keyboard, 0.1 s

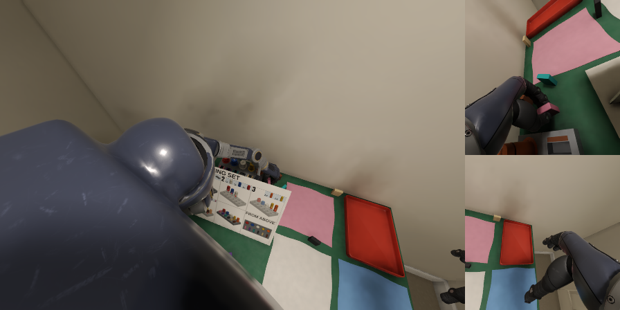R 484 427 0, 0 100 0, 79 0 62, 96, tips 15 -12 123, 21 106 124, 4 106 125, -13 107 122, -28 104 102. L 203 764 409, 0 100 0, -99 0 10, 9, tips 15 -32 124, 24 -56 126, 6 -57 125, -9 -40 59, -21 -39 54. Base. Head 52 52. Camera 804, 0 79 61, 100 0 0

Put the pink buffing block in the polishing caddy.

L> x9 ring -1 -1 -1 little 0 -1 -2
